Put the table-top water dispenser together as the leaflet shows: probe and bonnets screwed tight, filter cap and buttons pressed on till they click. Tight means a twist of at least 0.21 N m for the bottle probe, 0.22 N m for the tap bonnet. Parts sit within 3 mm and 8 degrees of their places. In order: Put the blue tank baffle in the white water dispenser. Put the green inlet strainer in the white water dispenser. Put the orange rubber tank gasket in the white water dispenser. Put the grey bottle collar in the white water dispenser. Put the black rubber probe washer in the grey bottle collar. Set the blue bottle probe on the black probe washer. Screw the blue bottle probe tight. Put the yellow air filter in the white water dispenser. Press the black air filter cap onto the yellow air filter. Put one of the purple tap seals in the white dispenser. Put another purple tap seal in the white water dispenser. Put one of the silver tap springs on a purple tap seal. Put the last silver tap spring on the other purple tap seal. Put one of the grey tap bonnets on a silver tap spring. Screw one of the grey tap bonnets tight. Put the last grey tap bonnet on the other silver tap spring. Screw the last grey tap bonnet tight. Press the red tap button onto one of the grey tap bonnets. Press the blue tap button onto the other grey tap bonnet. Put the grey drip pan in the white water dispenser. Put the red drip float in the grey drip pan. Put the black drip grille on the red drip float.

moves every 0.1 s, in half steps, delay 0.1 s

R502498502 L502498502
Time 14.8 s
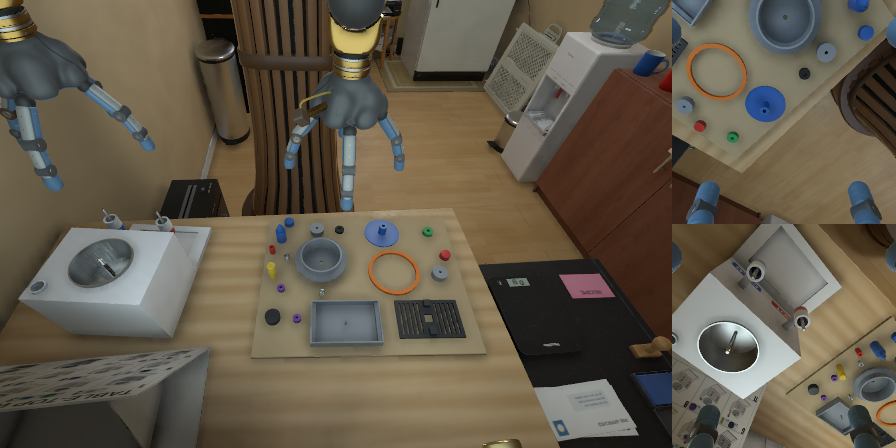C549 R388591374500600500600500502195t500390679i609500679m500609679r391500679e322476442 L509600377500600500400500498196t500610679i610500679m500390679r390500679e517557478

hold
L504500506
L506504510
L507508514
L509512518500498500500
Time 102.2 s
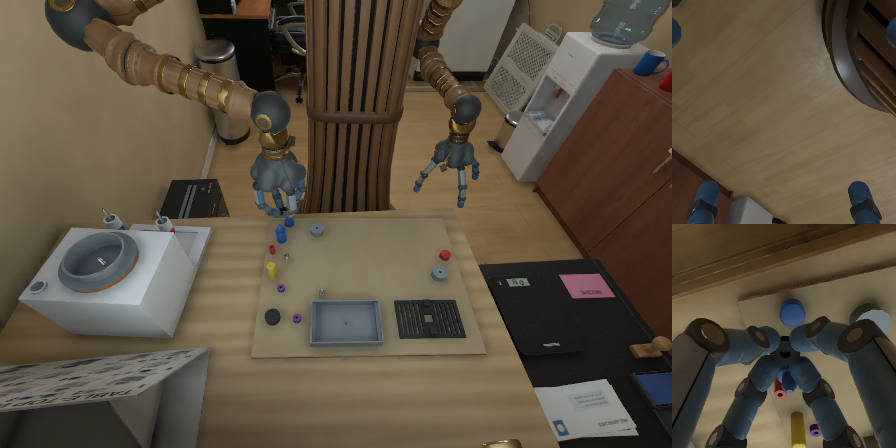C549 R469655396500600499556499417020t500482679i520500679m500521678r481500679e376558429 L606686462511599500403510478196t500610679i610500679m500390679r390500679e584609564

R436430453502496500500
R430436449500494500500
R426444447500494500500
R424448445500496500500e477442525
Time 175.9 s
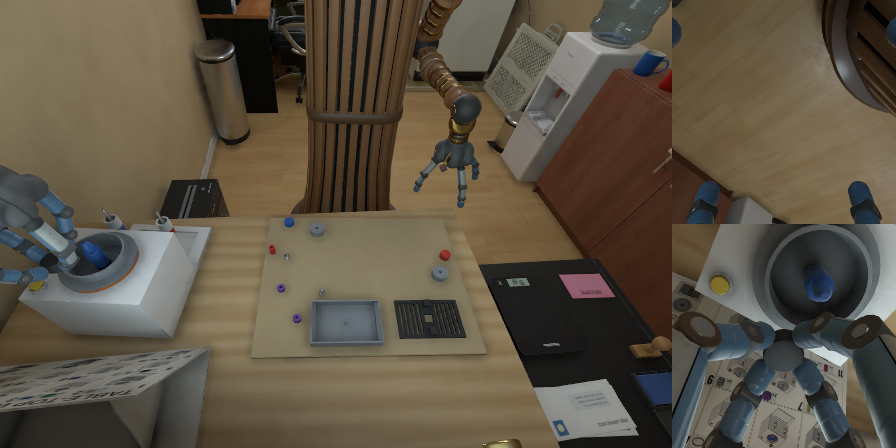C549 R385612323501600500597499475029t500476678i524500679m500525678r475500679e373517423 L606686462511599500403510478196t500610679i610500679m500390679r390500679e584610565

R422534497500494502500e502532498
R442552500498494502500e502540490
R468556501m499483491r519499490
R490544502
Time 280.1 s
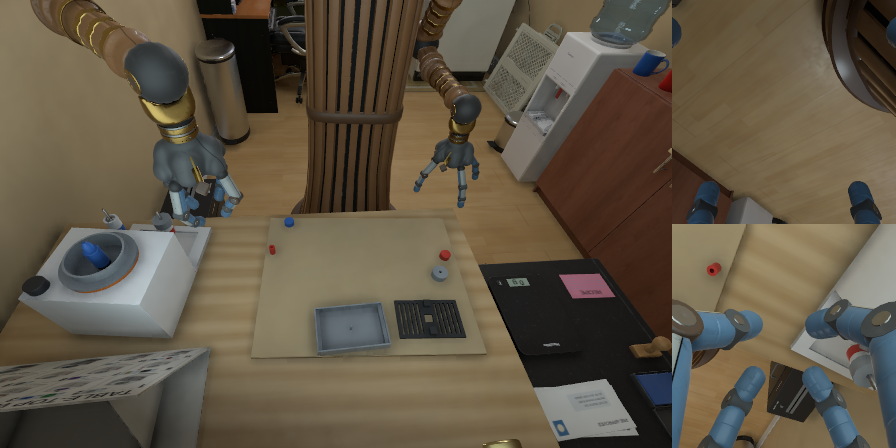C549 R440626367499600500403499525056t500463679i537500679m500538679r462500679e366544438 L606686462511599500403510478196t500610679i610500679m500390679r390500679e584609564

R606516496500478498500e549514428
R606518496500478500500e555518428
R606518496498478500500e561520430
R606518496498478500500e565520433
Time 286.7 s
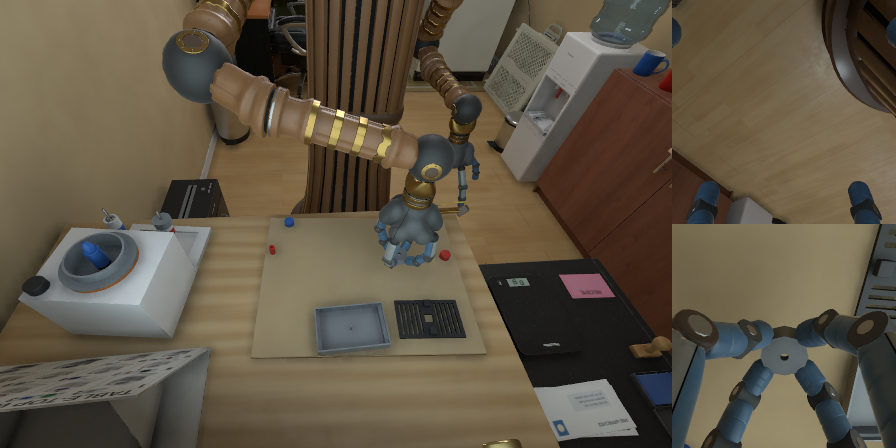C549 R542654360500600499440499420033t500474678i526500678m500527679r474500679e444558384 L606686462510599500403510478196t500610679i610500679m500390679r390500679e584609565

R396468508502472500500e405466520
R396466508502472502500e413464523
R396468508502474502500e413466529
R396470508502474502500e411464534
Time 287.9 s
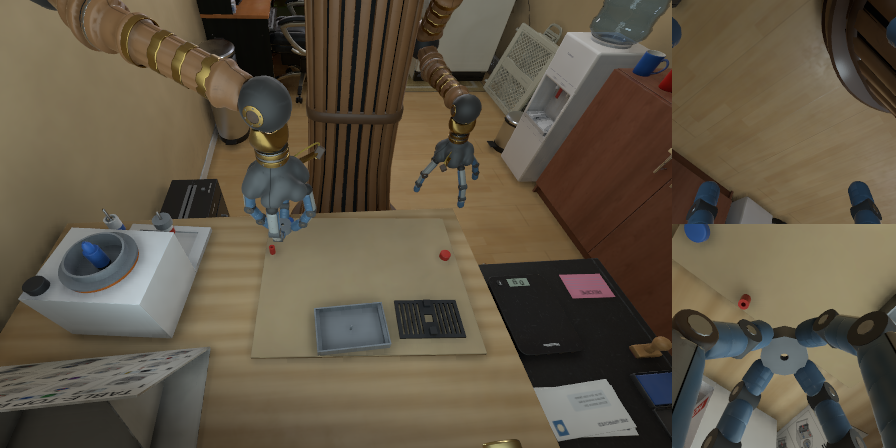C549 R473634364501600500498500400033t500474678i526500678m500526679r474499679e385533410 L606686462510599500403510478196t500610679i610500679m500390679r390500679e584609564

R398474508500474502500e445464566 Le500500498
R398474506500474502500e449466566
R398476506500474500500e457466564
R398478508502474500500
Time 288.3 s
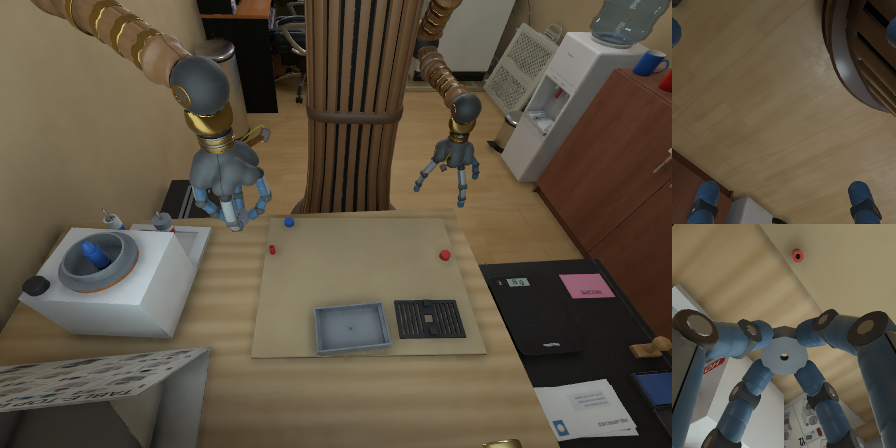C549 R450628365500600499519499402033t500474678i526500678m500526679r474499679e371525426 L606686462511599500403510478196t500610679i610500679m500390679r390500679e584609564

R398478508502474502500
R398480508500474502500e469476563
R398478506500472502500e471474563
R398478508500474502500m501481490r519501490e476480561
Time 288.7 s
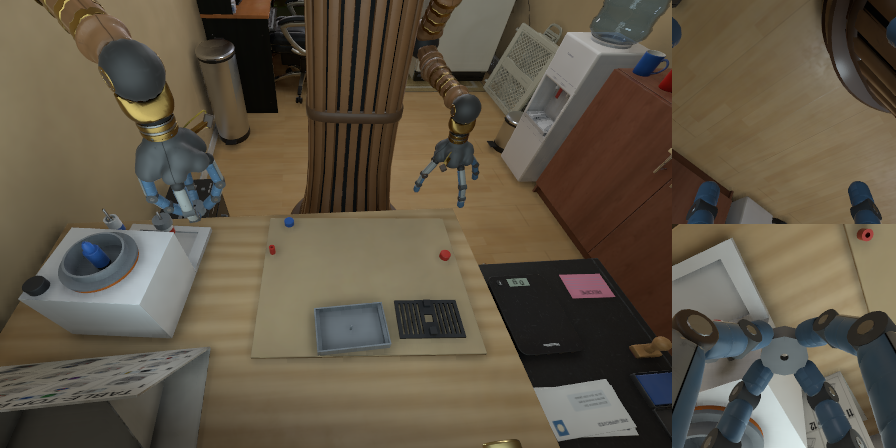C549 R426624367500600500539500408033t500474678i526500678m500526679r474499679e363519441 L606686462511599500403510478196t500610679i610500679m500390679r390500679e584609564

R398482508500474502500e480482557
R398486508500474500500e482488555
R398486506500474500500e484492551
R398490506500474502500e486496547
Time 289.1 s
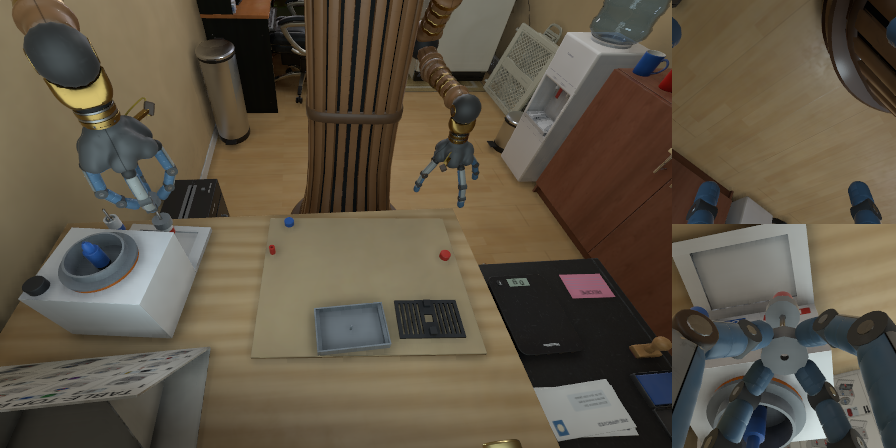C549 R403620368500600500557500418033t500474678i527500678m501526679r474500679e358515455 L606686462511599500403510478196t500610679i610500679m500390679r390500679e584609564

R402498508500482502500e491504536
R412506508500490502500e493506528
R436516505e495514516
R460522502e498514506
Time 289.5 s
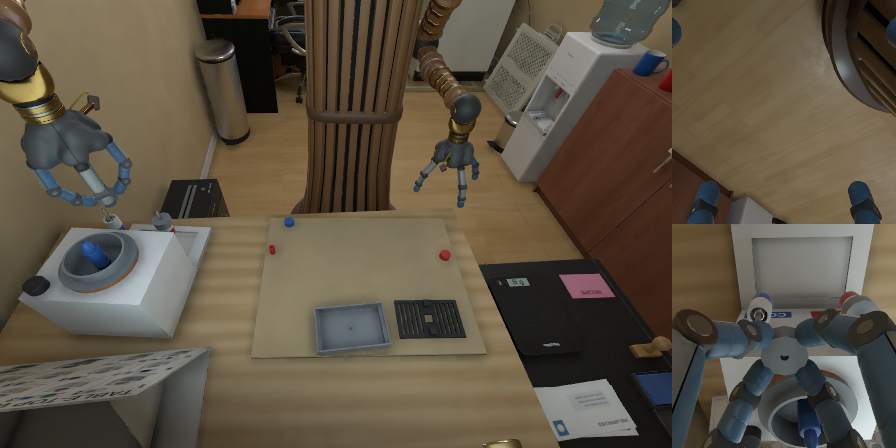C549 R380620369500600500569500427033t500474678i527500678m501526679r474500679e355515464 L606686462511599500403510478196t500610679i610500679m500390679r390500679e584609564

R482516503
Rt500508496i488500494m499487493r513500493
hold
hold
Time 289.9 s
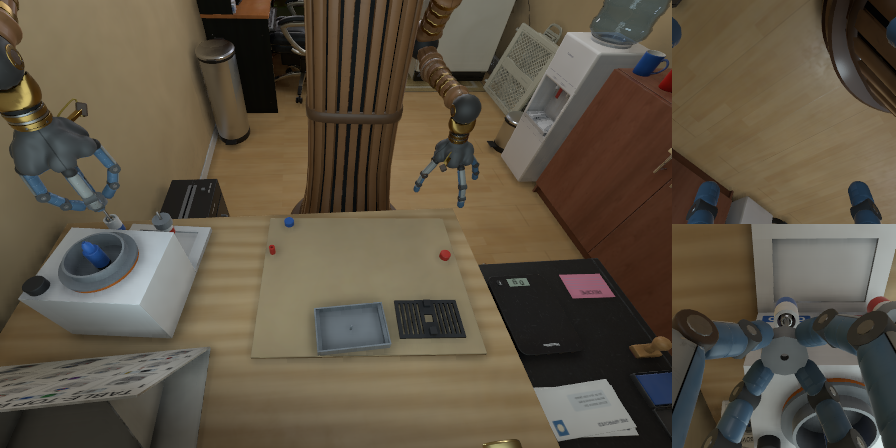C549 R375624369500600500569500427033t500474678i527500678m501527679r474500679e355517465 L606686462511599500403510478196t500610679i610500679m500390679r390500679e584610564

Rm499487494
Rr513500494
R504498502
R506496502
hold
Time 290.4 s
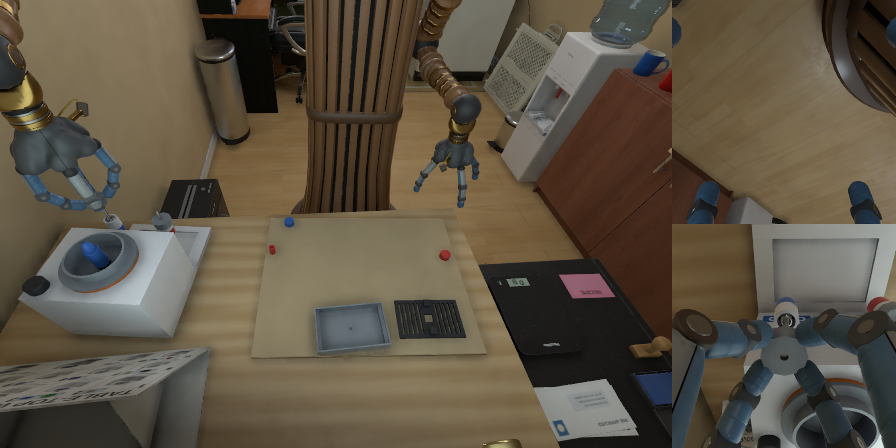C549 R375624370500600500569500427033t500474678i527500678m500527678r474499678e355517465 L606686462511599500403510478196t500610679i610500679m500390679r390500679e584610564

hold
hold
R502500502
R502506502
R502508502
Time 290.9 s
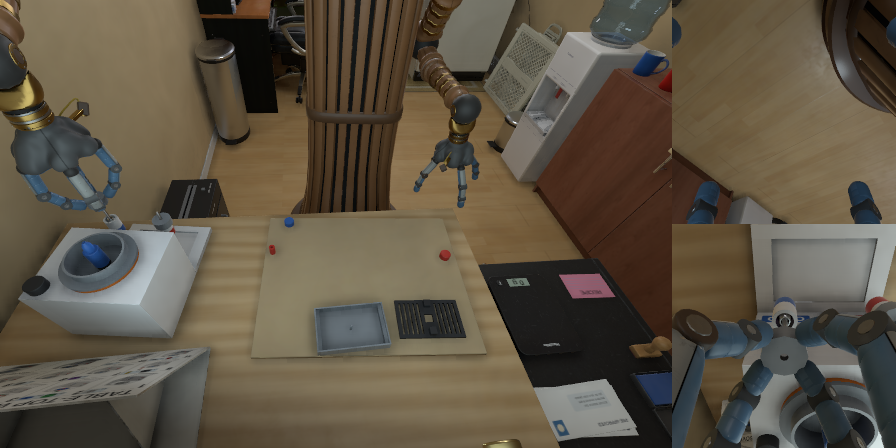C549 R375624370500600500569500427033t500474678i527500678m500527678r474499678e355517465 L606686462511599500403510478196t500610679i610500679m500390679r390500679e584610564

R502508502
R502508504
R502508504
R502508502
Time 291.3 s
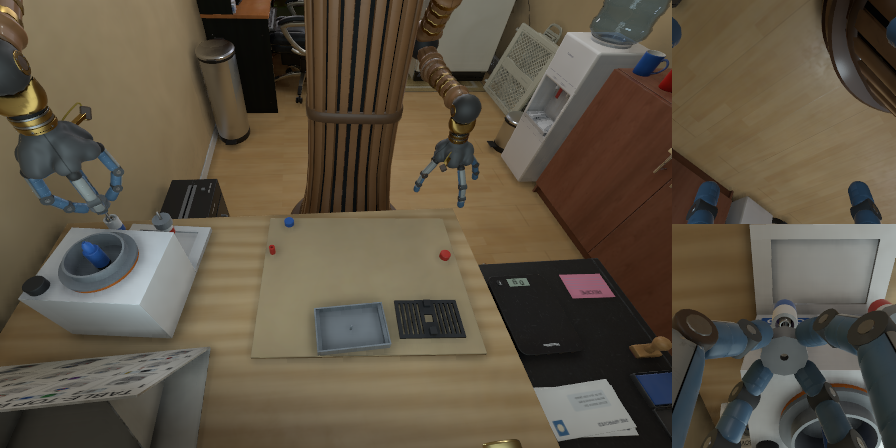C549 R375626370500600500569500427033t500474678i527500678m500527678r474499678e355519465 L606686462511599500403510478196t500610679i610500679m500390679r390500679e584610564

R502508500
R502508502
R502508502
R502510502
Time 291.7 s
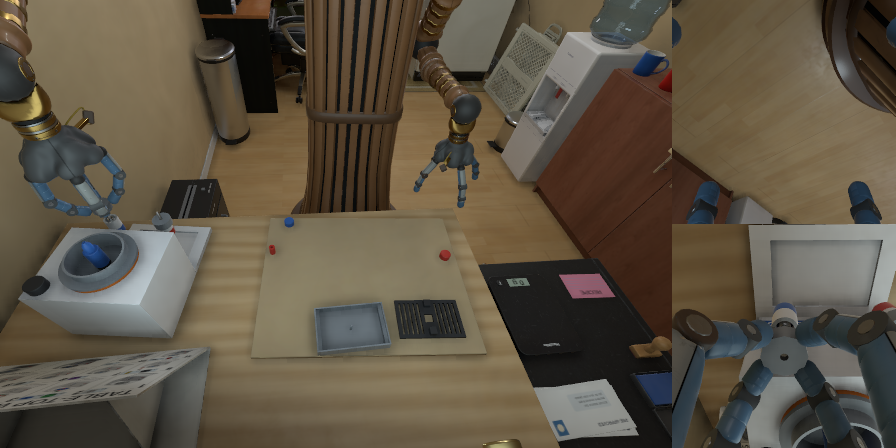C549 R375629370500600500569500427033t500474678i527500678m500527678r474499678e355520464 L606686462511599500403510478196t500610679i610500679m500390679r390500679e584610564

R502510502
R502508502
R504508502
R504508502
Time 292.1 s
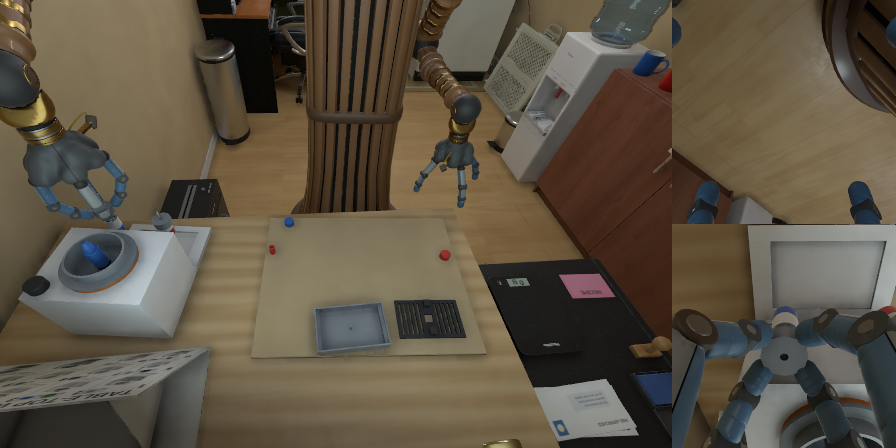C549 R375631370500600500569500427033t500474678i527500678m500527678r474499678e355522464 L606686462511599500403510478196t500610679i610500679m500390679r390500679e584610564

R502504502
hold
hold
R502506502t500509496i488501494m501487494
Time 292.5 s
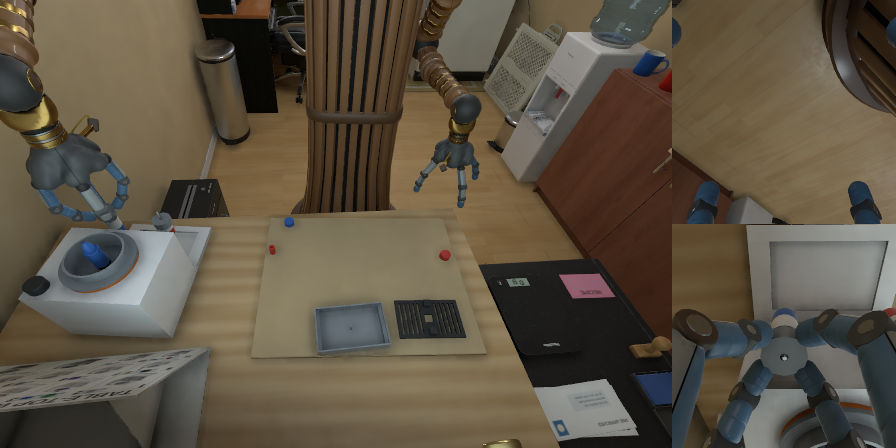C549 R375633370500600500569500427033t500474678i527500678m500527678r474499679e355523464 L606686462511599500403510478196t500610679i610500679m500390679r390500679e584610564

R502516502e502506492
R502518502
R502516502
hold
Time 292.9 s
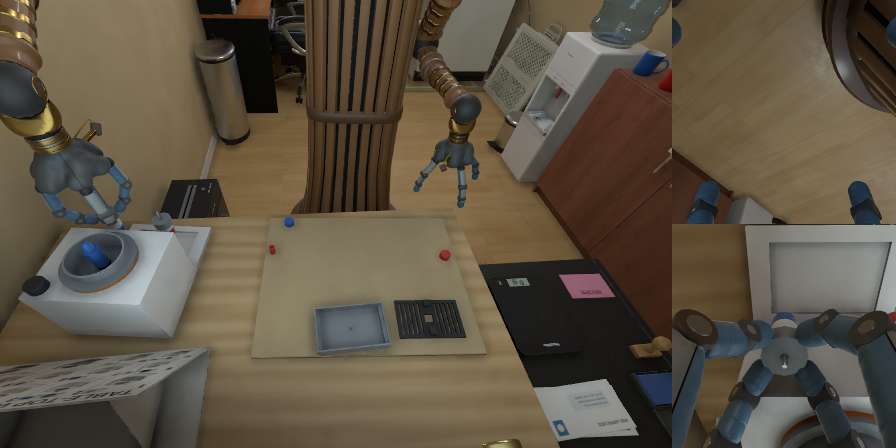C549 R375636370500600500569500427033t500474678i527500678m500527678r474499679e355524463 L606686462511599500403510478196t500610679i610500679m500390679r390500679e584609564

R502500502
Rt500510495i486500493m500485493r516500493
hold
Rt500508496i489500495m500489495r512500495
Rt500503499i496500498m500496498r504500498
Rt500499500i501500500m500501500r499500500
Rt500498500i501500500m500501500r499500500
Rt500498500i502500500m500502500r498500500
Rt500498500i502500500m500502500r498500500
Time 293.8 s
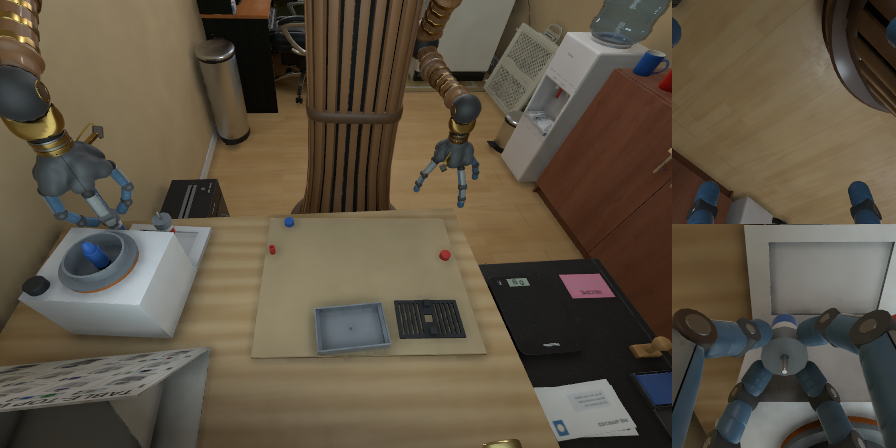C549 R375637370500600500569500427037t500472678i528500678m500529679r472500679e355525463 L606686462511599500403510478196t500610679i610500679m500390679r390500679e584609564

Rt500497500i503500500m500503500r497500500
Ri502500500
Rt500498500
Ri501500500r499500500
Rt500499500
hold
R502496502
R502486502i501500501
R502476502
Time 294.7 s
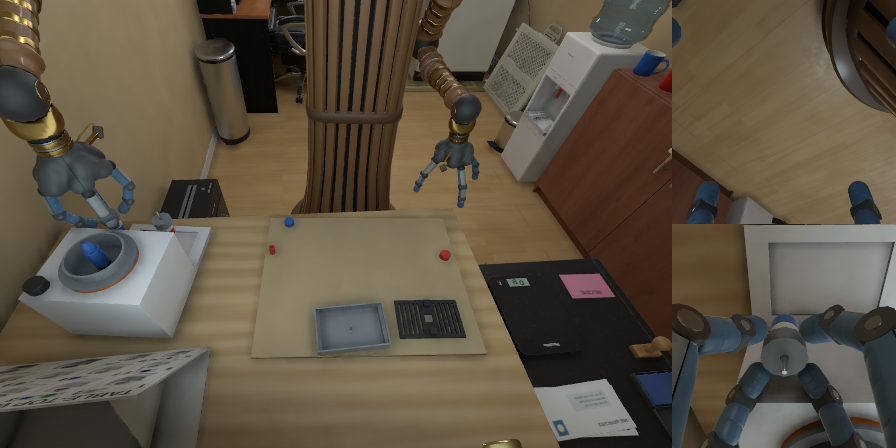C549 R375637370500600500569500427044t500468679i531500678m500532679r469500679e355525463 L606686462511599500403510478196t500610679i610500679m500390679r390500679e584609564

R502472502
R502474502500498500500
R502484502
R502494502500494500500t500502500i496500500m500497500r504500500
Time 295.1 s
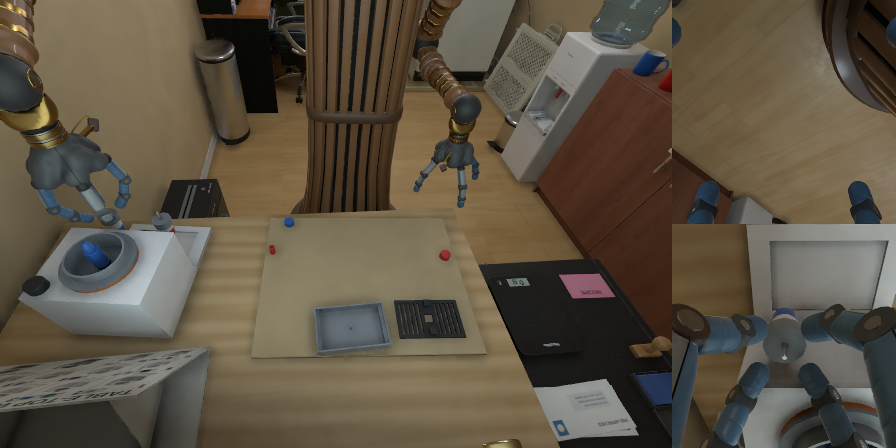C549 R375632370500600500569500428044t500468679i532500679m500532679r469500679e355523464 L606686462511599500403510478196t500610679i610500679m500390679r390500679e584609564

R502498502500462500500t500508501i491500500m500492500r509500500e500500500
R502498502500426500500t500511501i487500500m500488500r513500500e500498498
R502498502500410500500t500511500i492500499m500489500r506500499 Le500500500
R502498502500408500500i493500499m500494499r506500499e500498498
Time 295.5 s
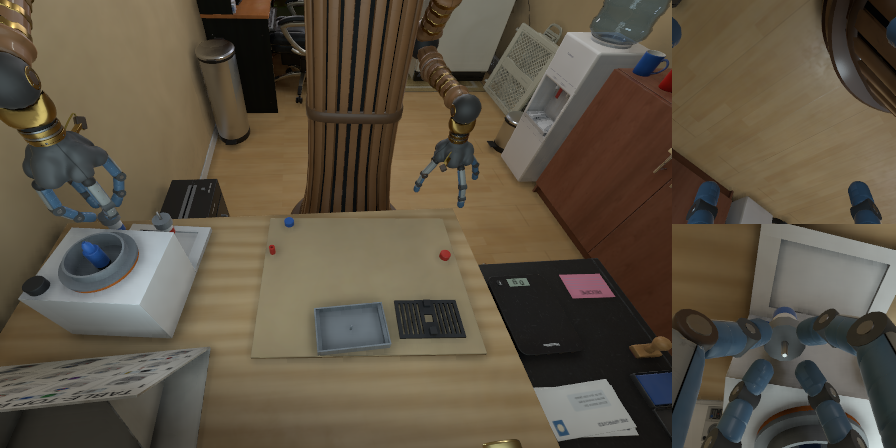C549 R375632370500600500587500451032t500475680i526500680m500526679r475500680e355522464 L606686462511599500403510478196t500610679i610500679m500390679r390500679e584609564

R504498502500408500500t500503498i496500498m500497498r505500498 Le500506500
R502496502500408500500t500506497i490500496m500492496r511500496e500496498
R502500504500408500500t500501500i499500500m500499500r501500500 Le500506500
R500496500500408500500t500504499i495500498m500494498r504500498e500496500
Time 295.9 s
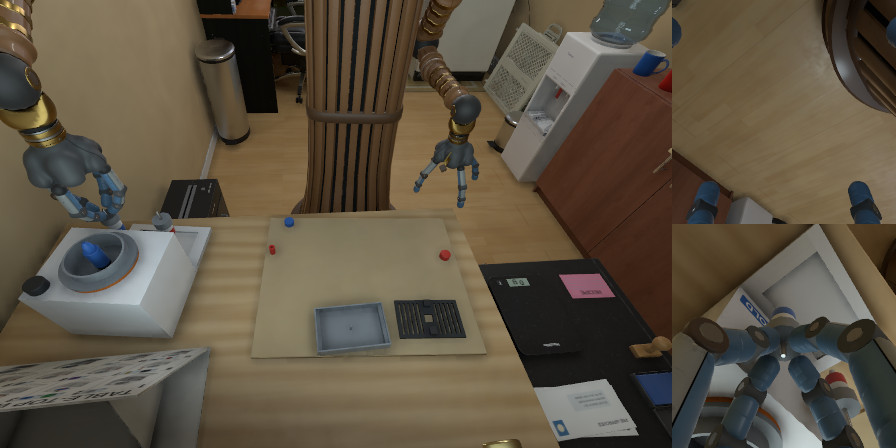C549 R375632370500600500598500520017t500482678i518500678m500518677r483500678e355522464 L606686462511599500403510478196t500610679i610500679m500390679r390500679e584609564

R504500502500408500500t500507497i491500495m500490495r508500495
R502494500498410502500t500498501i502500502m500502502r497500502e500492498 Le500498500
R502498504500410500500i505500503m500505503
R502496502500408500500e500500500
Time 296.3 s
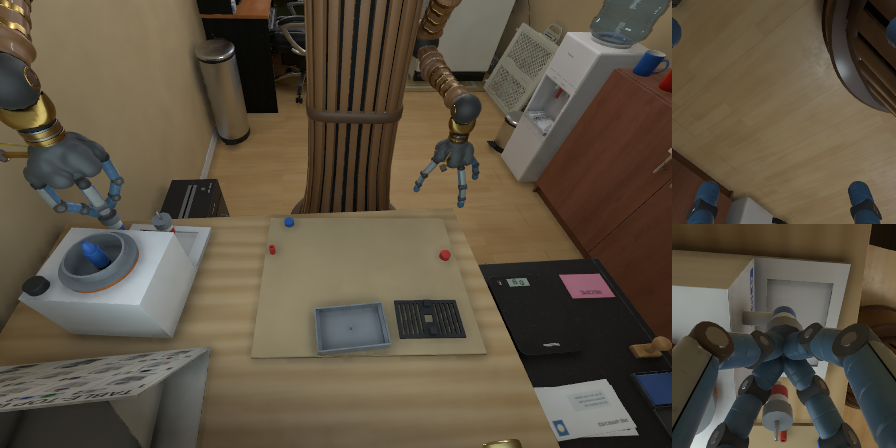C549 R375632369500600500561500579005t500487676i512500675m500512675r488500675e355521463 L606686462511599500403510478196t500610679i610500679m500390679r390500679e584609564

R502498502500408500500
R502500502500420500500e500500500
R502504502500456500500
R502506502
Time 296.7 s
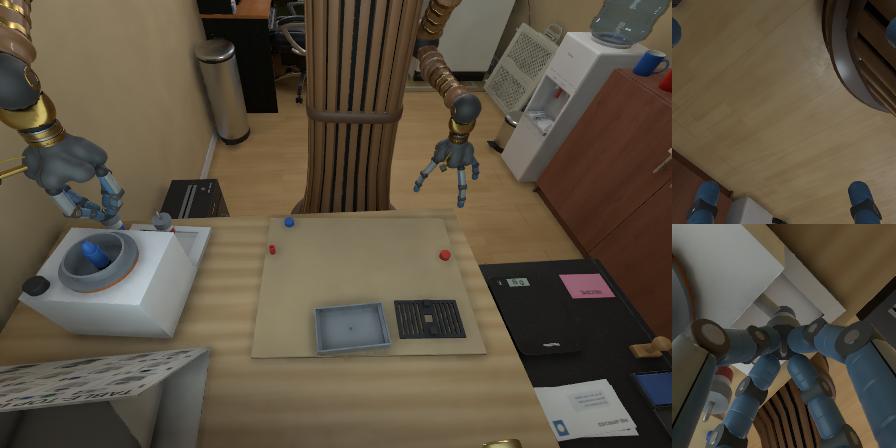C549 R375632370500600500498500600017t500482679i518500679m500518679r482500679e355521463 L606686462511599500403510478196t500610679i610500679m500390679r390500679e584609564

R502508502
R502508502498512500500
R502506502500548500500e500506500 Le500502500
R500506502500580500500
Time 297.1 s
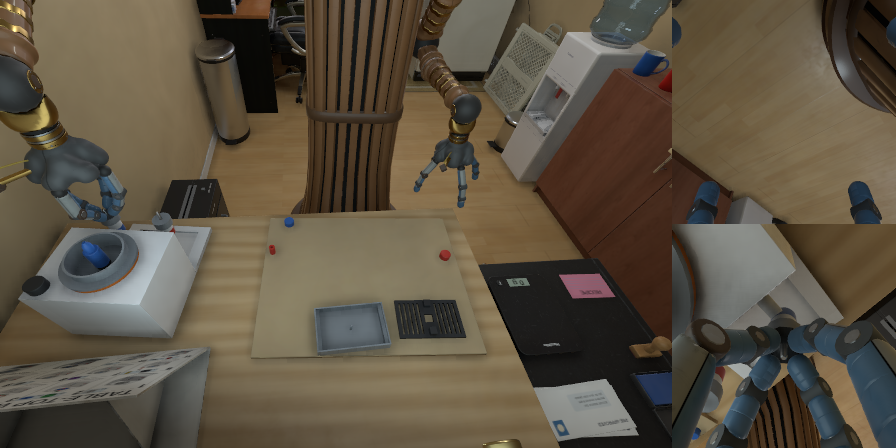C549 R375633370500600500495500600016t500482679i518500679m500518679r482500679e355522463 L606686462511599500403510478196t500610679i610500679m500390679r390500679e584609564

R500506502500592500500r499500500e500508500
R500506502500594500500
R502506502500594500500e500504498
R502506502500596500500t500499501
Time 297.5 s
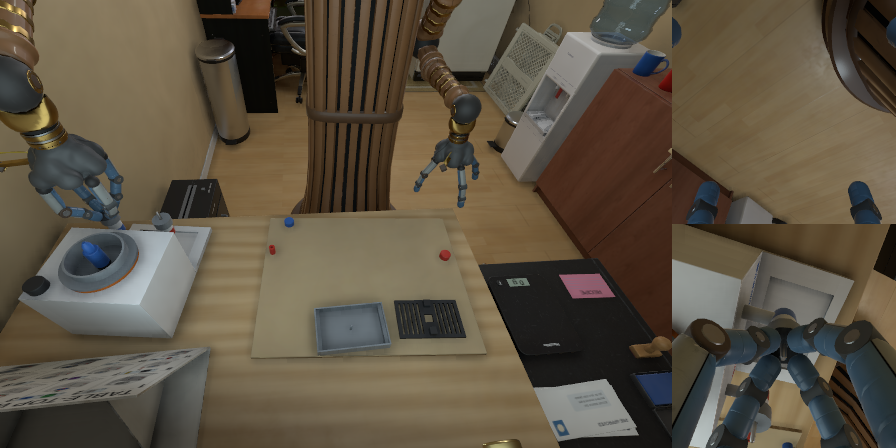C549 R375633370500600500557500582016t500482678i518500678m500518679r482501678e355523464 L606686462511599500403510478196t500610679i610500679m500390679r390500679e584609564

R502506502500596500500r499499501e500506496
R502506502500594500500
R502506502500594500500t500498501e498508500
R502506502500594500500
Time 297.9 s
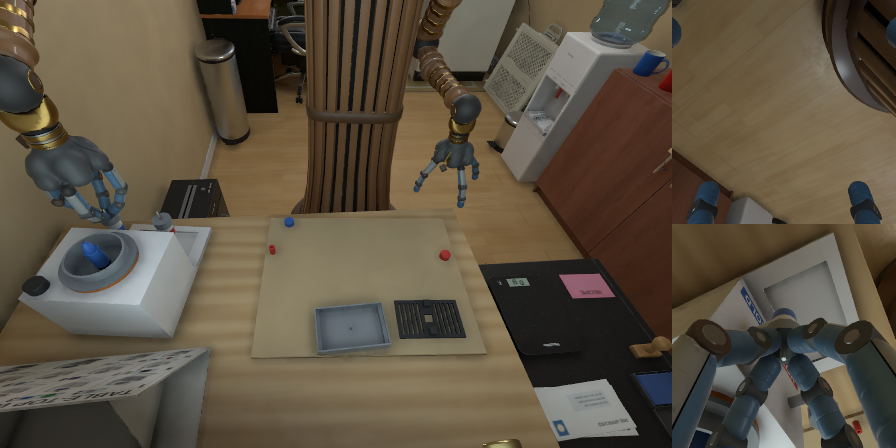C549 R375633369500600500597500524016t500483679i518500679m501518679r482500679e355523464 L606686462511599500403510478196t500610679i610500679m500390679r390500679e584609564

R502506502500594500500i501501501m499500501e500508500
R502506502500594500500
R502506504500594500500m499501501e500510500
R500506504500594500500t500498501
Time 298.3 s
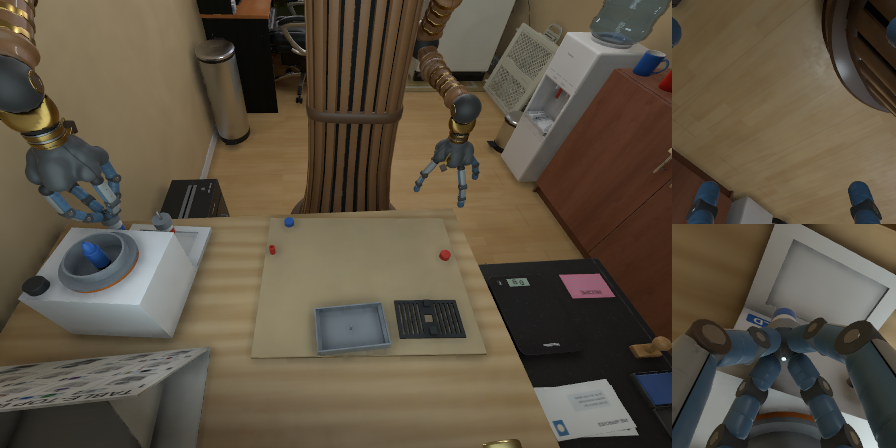C549 R375633369500600500589500455016t500482679i518499679m501518679r482500679e355524464 L606686462511599500403510478196t500610679i610500679m500390679r390500679e584609564

R500506502500594500500i502501501m499501501e500506500
R500506502500594500500
R500506502500594500500m498502501e500508500
R502506504500594500500t500498501i502502501
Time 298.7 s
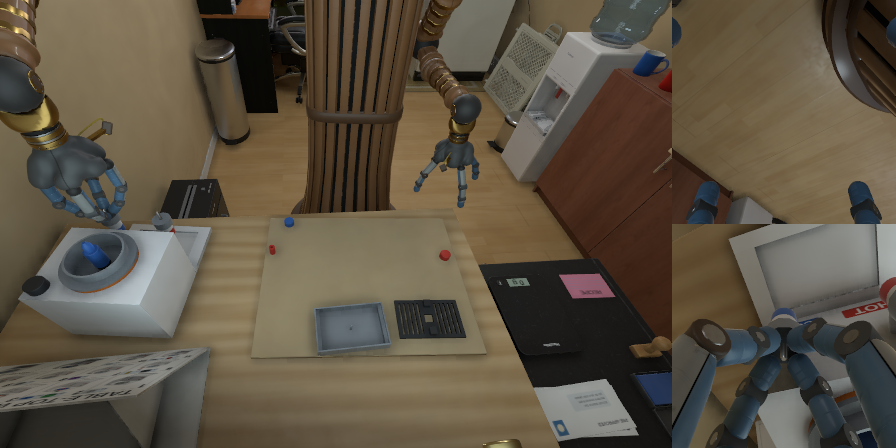C549 R375633369500600500538500407016t500482679i518499679m501517679r482500679e355525464 L606686462511599500403510478196t500610679i610500679m500390679r390500679e584609564

R502506504500594500500e500508500
R502506504500594500500t500497501
R502506504500594500500
R500506504500594500500e500512502
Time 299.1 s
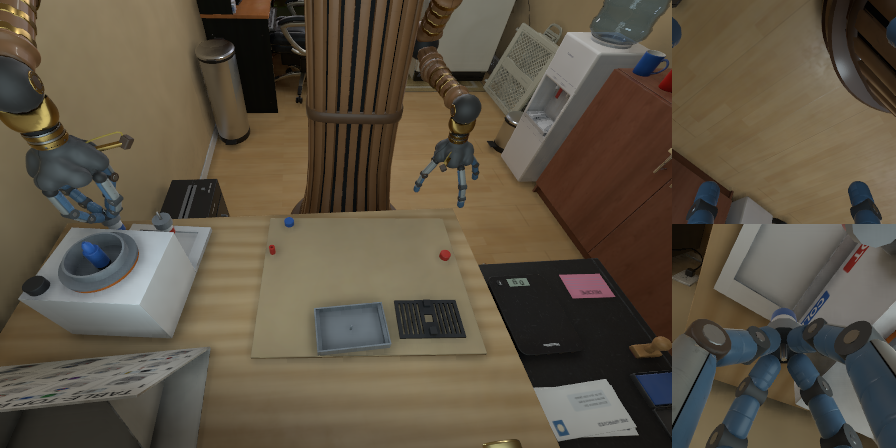C549 R375633369500600500468500405016t500482679i518500679m500518679r482500679e355526465 L606686462511599500403510478196t500610679i610500679m500390679r390500679e584610564

R500506504500594500500
R502506504500594500500e500510502
R502506504500594500500i503501501m498503501
R502506504500594500500e500510502
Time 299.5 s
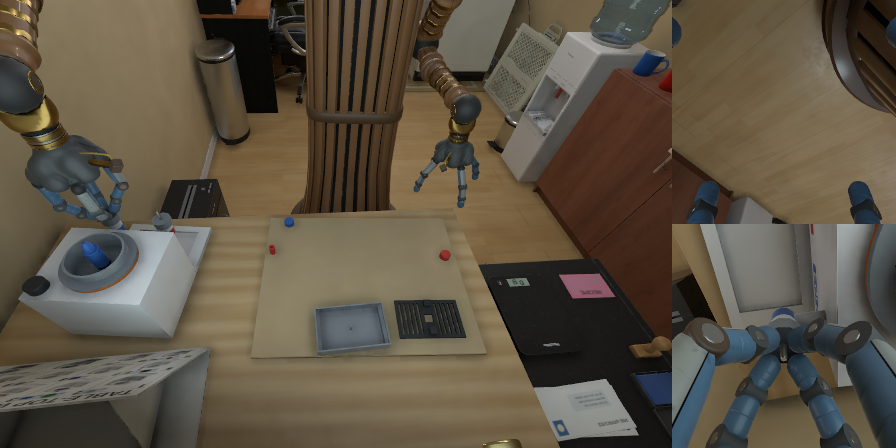C549 R375633369500600500414500449017t500481679i518500679m500518679r482500679e354528465 L606686462511599500403510478196t500610679i610500679m500390679r390500679e584609564

R502506504500596500500
R502506502500594500500e500512504
R502506502500594500500t500499502
R502506502500594500500e500512504
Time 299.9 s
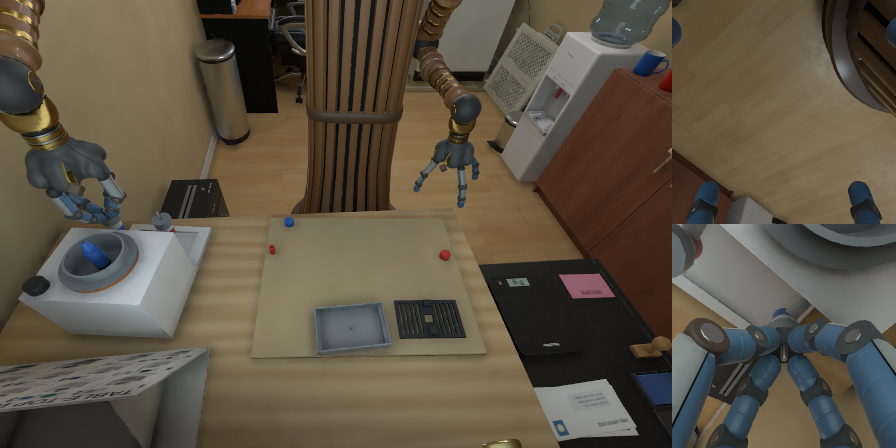C549 R375634370500600500402500518017t500481679i518500679m499518679r482500679e354530466 L606686462511599500403510478196t500610679i610500679m500390679r390500679e584609564

R502506504500594500500m499502501
R500506504500588500500t500498501e500514506
R500508504500556502500i501500501m500501501
Rr500501500
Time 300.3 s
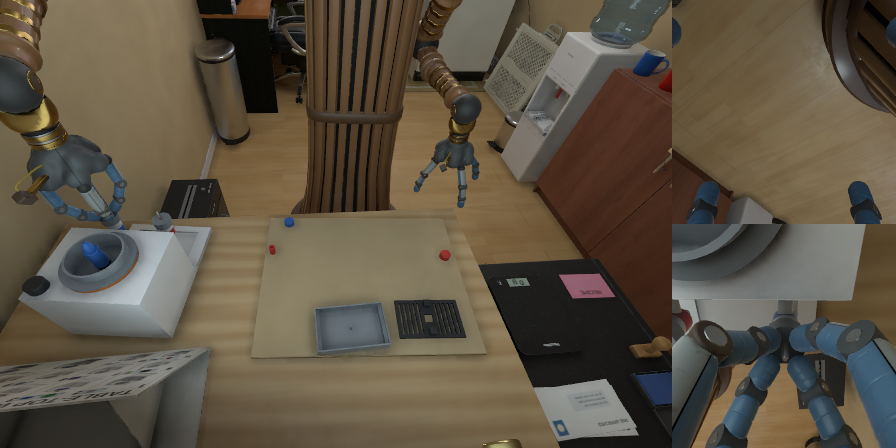C549 R376633369501600500436501577017t500482679i520501679m499519679r482500679e354532467 L606686462511599500403510478196t500610679i610500679m500390679r390500679e584610564

Ri500500501r500501500
Rt500498501
R500506502m501501501
R500498502m501501500
R502490502500494500500t500498500m502501500
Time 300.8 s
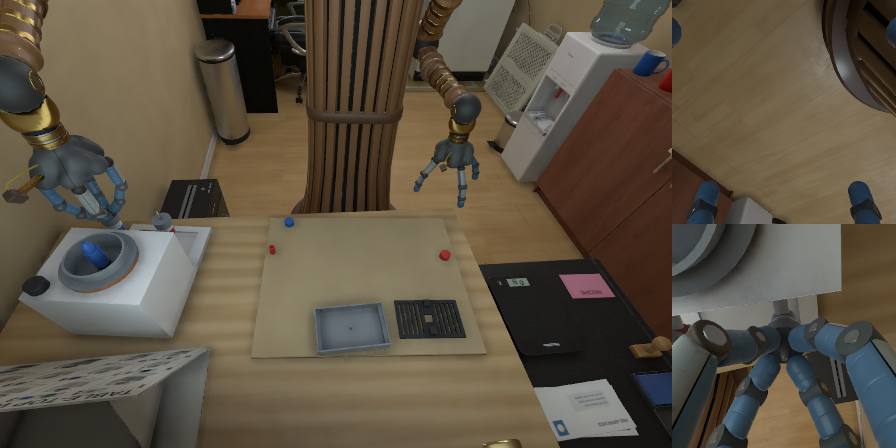C549 R375633369500600500443500582017t500482679i519500679m499519679r482500679e354532467 L606686462511599500403510478196t500610679i610500679m500390679r390500679e584609564

R502488502500462500500t500498500i500501500
R502490502500426500500t500501499i499500499m500499500e500484494
R502496502500412500500e500488496
R504498502500408500500
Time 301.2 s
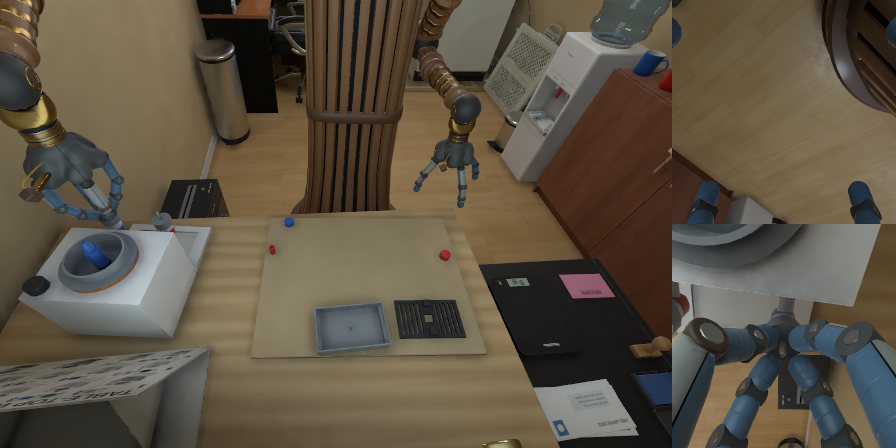C549 R375632369500600500416500555019t500480679i519501679m500519679r482500679e354530467 L606686462511599500403510478196t500610679i610500679m500390679r390500679e584609564

R502498504500408500500e500494498
R502498502500408500500
R502498502500408500500e500490496
R502498502500410500500
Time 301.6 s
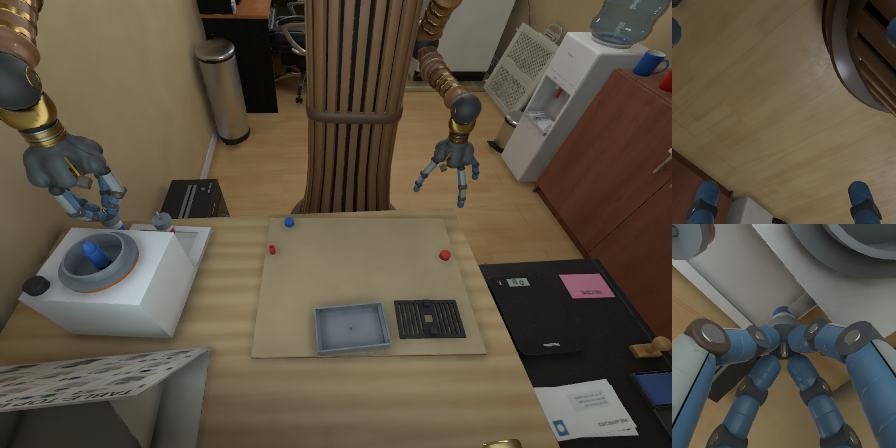C549 R375632370500600500401500486018t500481679i518500679m500518679r482500679e354529466 L606686462511599500403510478196t500610679i610500679m500390679r390500679e584610564

R502496502500410500500e500490496
R502498502500408500500 Le500496500
R502496502500408500500
R500496502500408502500
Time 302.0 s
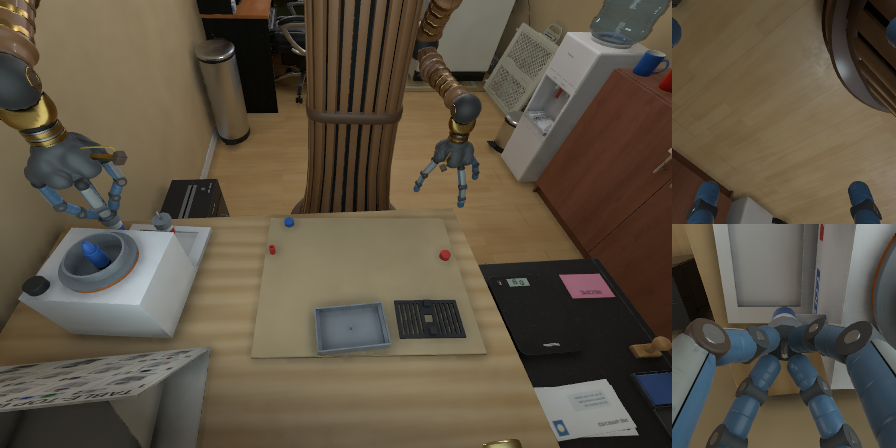C549 R375632370500600500434500425018t500481679i518500679m500518679r482500679e354526466 L606685462511599500403510478196t500610679i610500679m500390679r390500679e584610564

R502500502500408502500
R502498502500408500500e500494496
R502498502502410500500 Le500500500
R502496502502410500500
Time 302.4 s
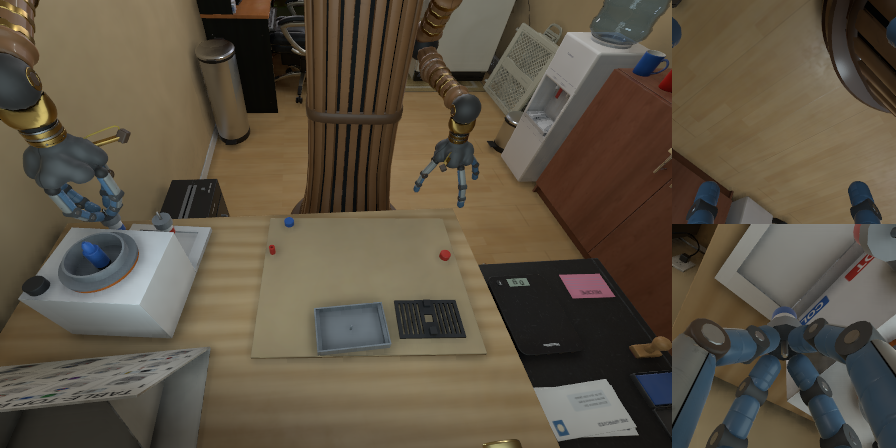C549 R375632370500600500499500400018t500481679i518500679m500518679r482500679e354526465 L606686462511599500403510478196t500610679i610500679m500390679r390500679e584610564

R502496502500408500500
R502500502500408500500e500502500
R502498502500408500500
R502498502500408500500e500494498
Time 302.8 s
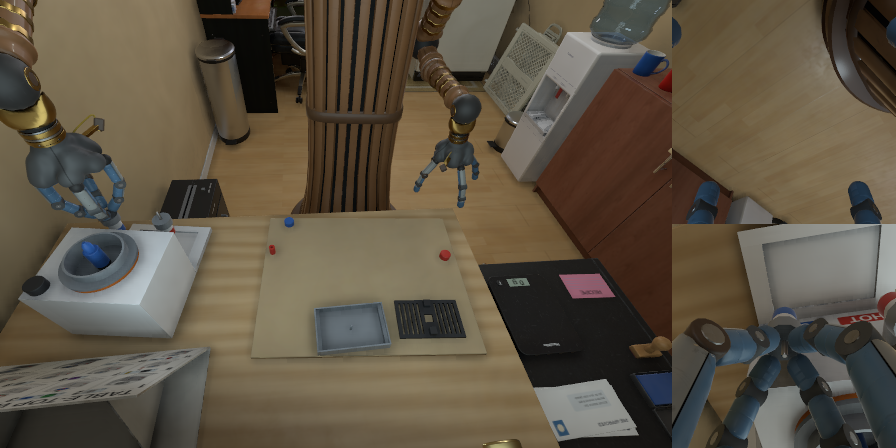C549 R375632370500600500565500424018t500481679i518500679m500518679r482500679e355525465 L606686462511599500403510478196t500610679i610500679m500390679r390500679e584609564

R502498502500408500500
R502496502500408500500e498496498
R502498502498410500500
R502498502498410500500e500496500
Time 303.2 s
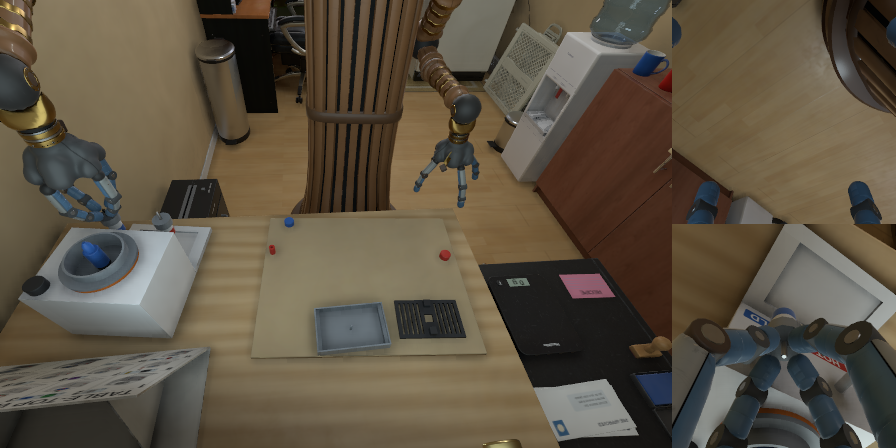C549 R375632370500600500599500485018t500481679i518500679m500518679r482500679e355524464 L606686462511599500403510478196t500610679i610500679m500390679r390500679e584609564

R504498502500408500500
R502496500500408502500e500496498
R502498502500408502500
R502498502500408500500e502496500
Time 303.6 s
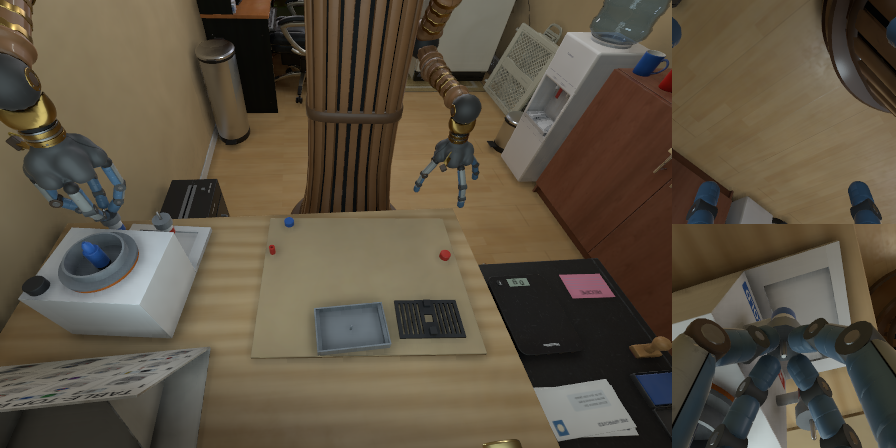C549 R375632370500600500585500553018t500481679i518500679m500518679r482500679e355523464 L606686462511599500403510478196t500610679i610500679m500390679r390500679e584609564

R502498502500410500500
R502496502500410500500e500498500
R502496502500408500500e500496500
R502498502500410500500
